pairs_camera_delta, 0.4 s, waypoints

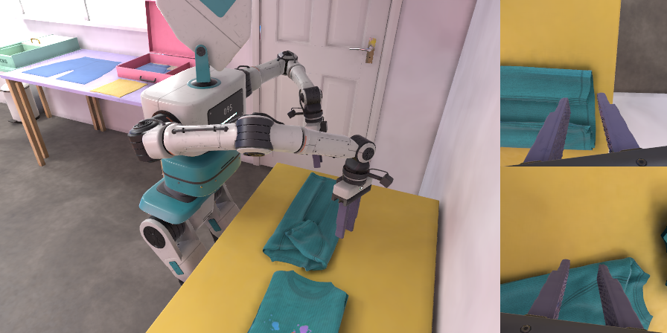R 277 185 1049, -4 89 45, -71 29 -64, 40. L 261 -18 1381, 16 91 39, 31 -42 85, 39. Base. Camera 811, -1 -84 -54

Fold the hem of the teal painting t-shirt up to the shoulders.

R: position x=+18 y=+4 z=-2 rotation rx=+0.1 ry=+10.9 rz=+6.6 grip=+3 | L: position x=-4 y=+0 z=+4 rotation rx=+0.1 ry=+6.9 rz=+3.2 grip=+3 | base forward=+0 left=+0 turn_left=+0.0
